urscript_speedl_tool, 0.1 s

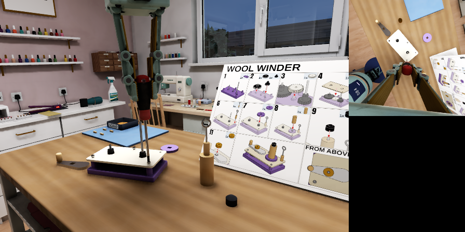R -72 49 502, 0 100 0, 92 0 38, 31. Base. Camera 270, -1 22 98, 100 4 0

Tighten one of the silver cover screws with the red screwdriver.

speedl(in_tool([0.002, -0.005, -0.001, 0.00, 0.00, -1.53]), a=5)
rq_move(255)
set_base([0.000, 0.000, 0.00])
